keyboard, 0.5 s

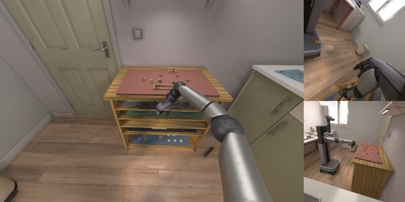R 62 489 436, 0 100 0, -94 0 -35, 39, tips 13 4 104, 12 75 106, 5 37 62, -8 34 55. Base. Head 0 40. Camera 1293, 0 64 76, 100 0 0

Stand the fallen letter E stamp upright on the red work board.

> f43 x1
